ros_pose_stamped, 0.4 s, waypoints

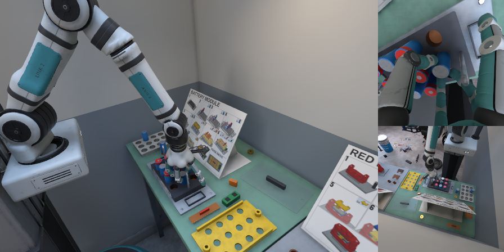R 470 -123 78, 5 14 -99, -98 -20 -8, 30, tips 0 -23 146, 90 -29 145, 14 19 146, -13 18 146, -92 -30 144. Base. Camera 234 -721 656, 38 78 -49, 87 -48 -10
pose: {position: {x: 0.4698, y: -0.1227, z: 0.0778}, orientation: {x: -0.775, y: 0.627, z: 0.025, w: 0.070}}
gripper: {position: 0.0300}
thumb: {thumb_x: 0.0000, thumb_y: -0.0227, thumb_z: 0.1465}
index: {index_x: 0.0895, index_y: -0.0290, index_z: 0.1454}
middle: {middle_x: 0.0140, middle_y: 0.0189, middle_z: 0.1462}
ring: {ring_x: -0.0133, ring_y: 0.0184, ring_z: 0.1463}
little: {little_x: -0.0918, little_y: -0.0296, little_z: 0.1445}
base: {forward: 0.0000, left: 0.0000, turn_left: 0.000}

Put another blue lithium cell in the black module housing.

pose: {position: {x: 0.4719, y: -0.1091, z: 0.1140}, orientation: {x: -0.778, y: 0.624, z: 0.020, w: 0.066}}
gripper: {position: 0.0420}
thumb: {thumb_x: 0.0000, thumb_y: -0.0303, thumb_z: 0.1460}
index: {index_x: 0.0996, index_y: -0.0320, index_z: 0.1394}
middle: {middle_x: 0.0180, middle_y: 0.0245, middle_z: 0.1462}
ring: {ring_x: -0.0173, ring_y: 0.0249, ring_z: 0.1463}
little: {little_x: -0.0991, little_y: -0.0324, little_z: 0.1402}
